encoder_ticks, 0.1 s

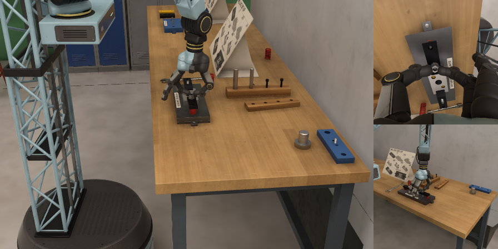R joints 47 49 37 131 109 -30 56, 495 -112 77, -7 1 -100, -99 12 7, 10, tips 0 -19 157, 30 94 176, 0 14 160, -30 95 176. Torso joints 678. Base. Camera 517 -1674 775, -2 88 -47, 100 2 -1
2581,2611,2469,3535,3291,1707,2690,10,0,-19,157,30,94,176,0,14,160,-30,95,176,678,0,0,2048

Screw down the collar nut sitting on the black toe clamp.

2554,2592,2424,3537,3343,1761,2928,0,0,-10,152,30,94,176,0,-1,151,-30,95,176,678,0,0,2048
